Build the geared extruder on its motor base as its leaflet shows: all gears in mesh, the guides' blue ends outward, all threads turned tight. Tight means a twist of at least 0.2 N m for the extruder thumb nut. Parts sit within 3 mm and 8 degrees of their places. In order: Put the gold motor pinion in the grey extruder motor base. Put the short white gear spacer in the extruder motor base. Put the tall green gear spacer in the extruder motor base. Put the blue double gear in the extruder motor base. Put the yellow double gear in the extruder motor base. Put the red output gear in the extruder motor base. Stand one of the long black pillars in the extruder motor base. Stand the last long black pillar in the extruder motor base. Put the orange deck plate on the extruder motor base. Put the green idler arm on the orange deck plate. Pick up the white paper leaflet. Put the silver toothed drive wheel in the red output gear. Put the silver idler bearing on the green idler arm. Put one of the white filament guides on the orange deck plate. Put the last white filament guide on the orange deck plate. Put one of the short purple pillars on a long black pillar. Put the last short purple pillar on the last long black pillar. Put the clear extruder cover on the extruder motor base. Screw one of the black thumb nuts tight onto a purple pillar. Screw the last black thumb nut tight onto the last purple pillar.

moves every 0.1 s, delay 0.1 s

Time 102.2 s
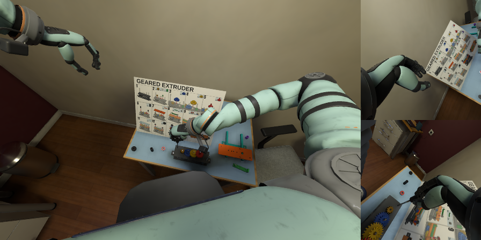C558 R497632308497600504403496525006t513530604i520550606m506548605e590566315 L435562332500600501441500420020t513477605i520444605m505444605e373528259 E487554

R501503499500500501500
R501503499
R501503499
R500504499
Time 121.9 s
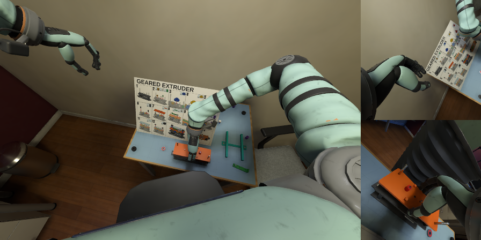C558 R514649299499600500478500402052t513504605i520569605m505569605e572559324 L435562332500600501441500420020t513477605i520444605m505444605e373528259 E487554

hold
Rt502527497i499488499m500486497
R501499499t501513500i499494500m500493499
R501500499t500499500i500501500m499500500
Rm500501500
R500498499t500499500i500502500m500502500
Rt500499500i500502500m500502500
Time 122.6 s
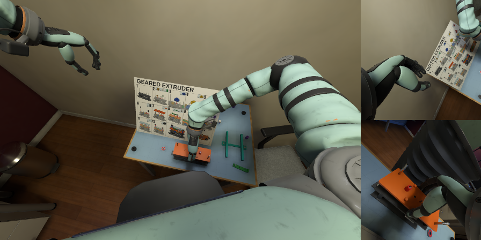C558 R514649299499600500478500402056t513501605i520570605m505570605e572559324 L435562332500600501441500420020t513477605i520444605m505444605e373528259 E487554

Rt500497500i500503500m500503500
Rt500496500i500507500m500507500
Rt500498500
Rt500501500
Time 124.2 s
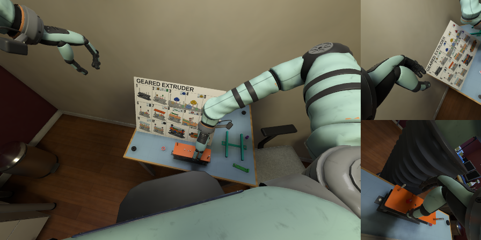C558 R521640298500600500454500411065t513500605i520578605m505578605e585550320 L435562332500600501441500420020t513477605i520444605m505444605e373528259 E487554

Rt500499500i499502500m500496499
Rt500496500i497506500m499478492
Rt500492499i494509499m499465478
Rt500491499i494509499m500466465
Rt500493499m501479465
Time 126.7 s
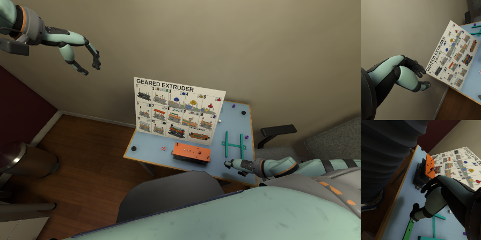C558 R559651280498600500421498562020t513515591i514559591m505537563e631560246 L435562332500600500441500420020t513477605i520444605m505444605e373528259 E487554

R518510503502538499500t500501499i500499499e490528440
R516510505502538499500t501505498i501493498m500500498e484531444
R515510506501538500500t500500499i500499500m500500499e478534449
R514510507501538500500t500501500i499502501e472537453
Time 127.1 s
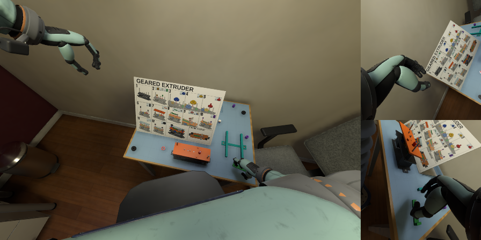C558 R566655282499600502461497592016t514518590i514558591m505537562e627568228 L435562332500600501441500420020t513477605i520444605m505444605e373528260 E487554

R514510507501538499500i499504501m500500501e466540458
R513510507500538499500t500500501
R512512506500534500500
R508515504500525500500
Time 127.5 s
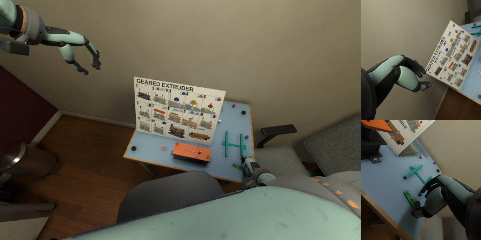C558 R573659285500600503518497598016t514520590i514559591m505537562e614584210 L435562332500600501441500420020t513477605i520444605m505444605e373528260 E487554

R503515502500515499500
R500509501500507500500
R499502501500502500500
R499499500
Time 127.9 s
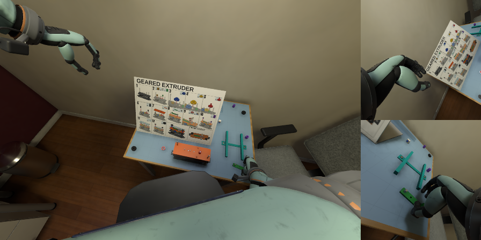C558 R576665286501600503542497590016t514520591i514559591m505537562e603594205 L435562332500600501441500420020t513477605i520444605m505444605e373528260 E487554

hold
hold
hold
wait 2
R500506499
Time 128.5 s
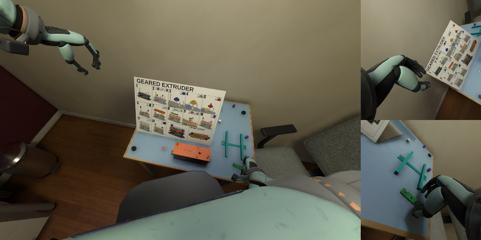C558 R576665286502600503543497590016t514520591i514559591m505537562e602594205 L435562332500600501441500420020t513477605i520444605m505444605e373528260 E487554

R499513499e499504504
R499514499
R501513499
R501508499
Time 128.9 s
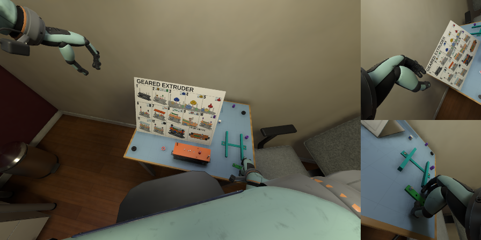C558 R575671286502600503543497590016t514520591i514559591m505537562e602596206 L435562332500600501441500420020t513477605i520444605m505444605e373528260 E487554

hold
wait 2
Rt501504501i501495501
R500500500
hold
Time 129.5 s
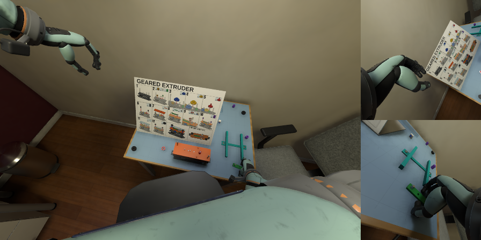C558 R576672286502600503543497590014t514521590i514558592m505537562e601597207 L435562332500600501441501420020t513477605i520444605m505444605e373528260 E487554

Ri500495500
R500500499t500502500i500495500
Ri500495500
Rt501503500i501495500
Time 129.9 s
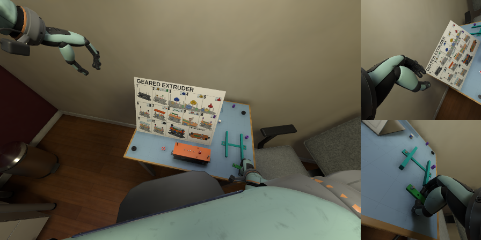C558 R575672286502600503542496590007t514524590i515552592m505537562e601597207 L435562332500600501441501420020t513477605i520444605m505444605e373528260 E487554

Rt500502500i500497500
Rt500501499i500498499
Rt500503498i500496498m500500497
R501500499i501496498
Rt501504499i501495498
Rm500500497
hold
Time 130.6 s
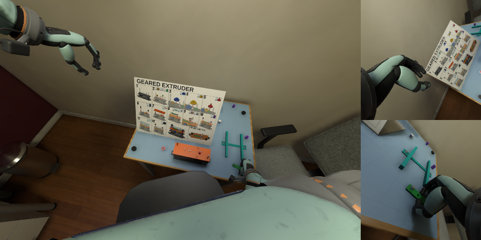C558 R575672286502600503543497590005t515525590i515550591m505537559e601597207 L435562332500600501441500420020t513477605i520444605m505444605e373528260 E487554

Rm500500497
R500492499500499500500
R498479500500498500500m500500497
R493471501500490500500
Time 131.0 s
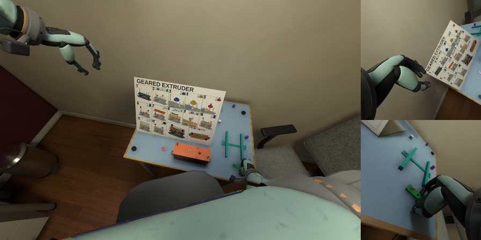C558 R575668286502600503541497591005t515525590i515550591m505537556e602595206 L435562332500600501441500420020t513477605i520444605m505444605e373528260 E487554

R484470503500477500500e533476517
R478474504500468500500t500504498m500501498e541472531
R476479505500464501500e539472540
R476481506500463501500e536471548
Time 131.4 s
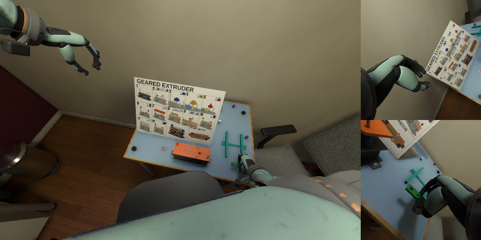C558 R568658288501600503506497600006t515525590i515550592m505537554e613587213 L435562332500600501441501420020t513477605i520444605m505444605e373528260 E487554

R475481506500463500500e531471555
R474481505500463500500e524471560
R474481505499463501500
R475482505499463501500
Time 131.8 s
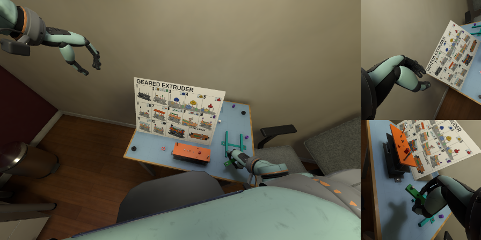C558 R555649291499600503445497583006t515525590i515550592m505538553e628572243 L435562332500600501441500420020t513477605i520444605m505444605e373528260 E487554

R475483505500463501500
R475484505500463500500
R476486505499463500500
R475487506499463501500
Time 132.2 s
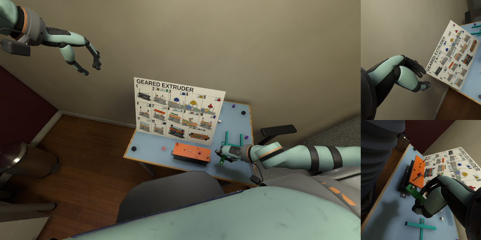C558 R545644293498600502412498547006t515525590i515550592m505538553e629564262 L435562332500600501441500420020t513477605i520444605m505444605e373528260 E487554

R475488507500463501500
R474489506500463500500
R474491505499463500500e473494550
R474492505499463500500e470502544
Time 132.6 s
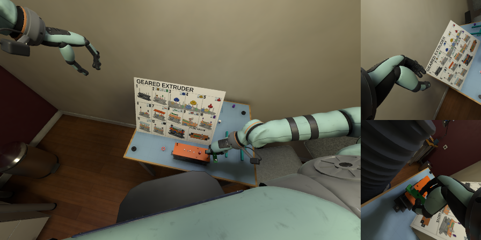C558 R533639295498600500401498486006t515525590i515550592m505538553e618557291 L435562332500600501441500420020t513477605i520444605m505444605e373528259 E487554

R473493505500463500500
R474494505500463500500
R474494505500463500500
R474494505500464500500
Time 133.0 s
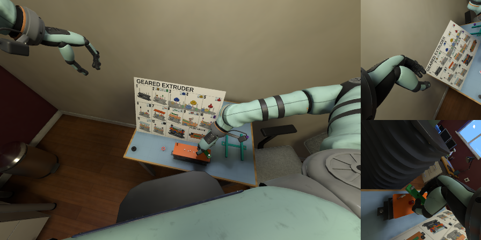C558 R523637298498600499420498440006t515525590i515550592m505538553e607560304 L435562332500600501441500420020t513477605i520444605m505444605e373528259 E487554

R474494504500464500500
R476501503500466500500
R479513503500470500500
R485521502501478500500
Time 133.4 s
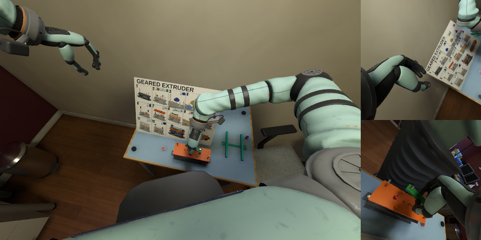C558 R511639300499600497468497405006t515525590i515550592m505538553e583567319 L435562332500600501441500420020t513477605i520444605m505444605e373528259 E487554

R493523501501489500500
R499518499
R502508499501500500500
hold
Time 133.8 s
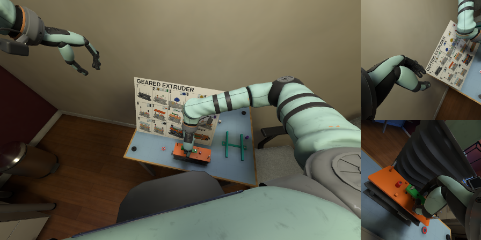C558 R509647301499600498477498403006t515525590i515550592m505538553e577573319 L435562332500600501441500420020t513477605i520444605m505444605e373528259 E487554

hold
R500498499
hold
hold
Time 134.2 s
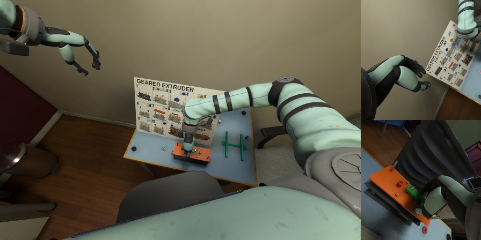C558 R509646301499600498477498403006t515525590i515550592m505538553e577572319 L435562332500600501441500420020t513477605i520444605m505444605e373528259 E487554

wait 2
R501499499
R501501499500499500500
R501503499500498499500
R500504499
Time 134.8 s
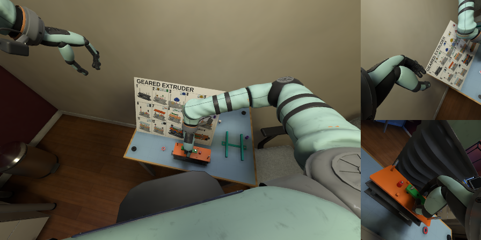C558 R509647301500600498478498402006t515525590i515550592m505538553e577573319 L435562332500600501441500420020t513477605i520444605m505444605e373528259 E487554

R500504499
R501503499
hold
hold
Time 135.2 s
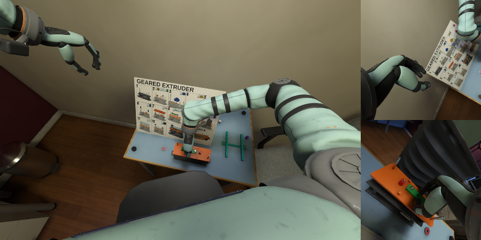C558 R509649301500600498479498402006t515525590i515550592m505538553e576574319 L435562332500600501441500420020t513477605i520444605m505444605e373528259 E487554

hold
R500500499
R500502499
R500503499
hold
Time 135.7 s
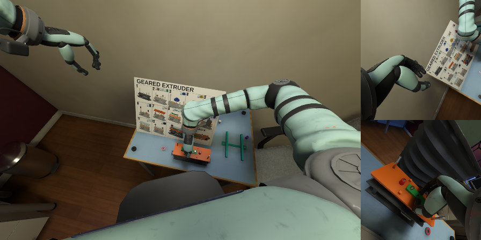C558 R509650301500600498479498402006t515525590i515550592m505538553e576575318 L435562332500600501441500420020t513477605i520444605m505444605e373528259 E487554

hold
R501500499
Rt500502499i500498499
Rt500499500i500501500
R500499499
Rt500498500i500502500
Rt500497500i500503500
Rt499495501i499505500
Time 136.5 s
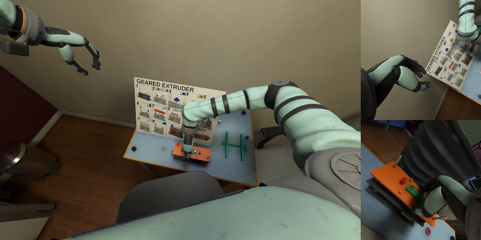C558 R509650301500600498479498402008t515524590i515551591m505538553e576575318 L435562332500600501441500420020t513477605i520444605m505444605e373528259 E487554

R501497500t499495500
R500489503501503500500i499504500
R499481508501507500500t500499500i500503500m500499503
R499478514501511500500t500502500i500501500m500500505
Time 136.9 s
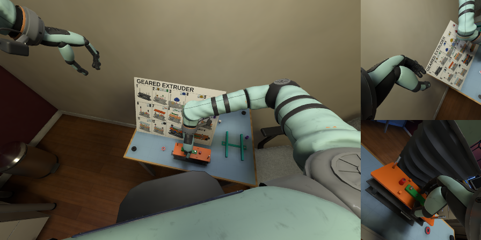C558 R509649301500600499477499403015t514519590i514556591m505538553e576574319 L435562332500600501441500420020t513477605i520444605m505444605e373528259 E487554

R498478519501515500500m500500505e509483502
R498481517500514501500t500502500m500500505e507485502
R498486512500510500500m500499504e505491501
R499492506500505500500m500499504
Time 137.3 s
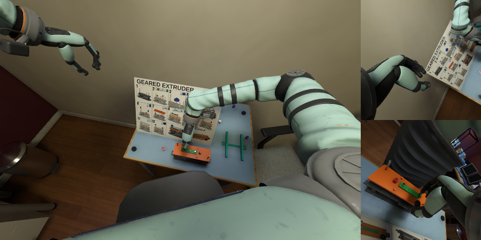C558 R508640309500600500458500409014t514521590i514557591m505537558e580567320 L435562332500600501441501420020t513477605i520444605m505444605e373528259 E487554

hold
hold
hold
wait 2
R501499499
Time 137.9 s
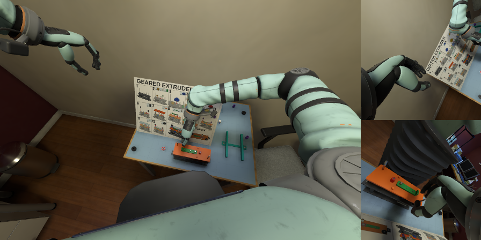C558 R508638310500600500454500411013t514521590i514557591m505536562e581566320 L435562332500600501441500420020t513477605i520444605m505444605e373528259 E487554

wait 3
Rt500498504i499504505m500500504
Rt500490511i500513512m499502518
Rt501477513i501525513m499520535
Rt500473510i502525508m499547538
Rt500478503i503518501m499546526
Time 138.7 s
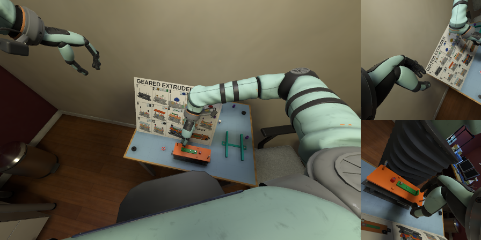C558 R508638310500600500454500411029t514513600i514570603m504538579e581566319 L435562332500600501441500420020t513477605i520444605m505444605e373528259 E487554

Rt498488499i502508499m499536509
Rt498494499i502504500m500518501
hold
Rm500504500
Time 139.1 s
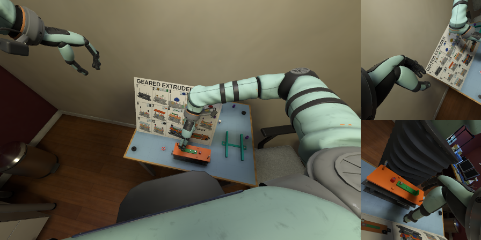C558 R508638310500600500454500411081t513491603i517589604m503586605e581566319 L435562332500600501441500420020t513477605i520444605m505444605e373528259 E487554

hold
R500497499t500508502i500497501m500498500
R500486500501502500500t500513502i500492501m500492500
R500473502501505499500t500516501i500488501m500488500
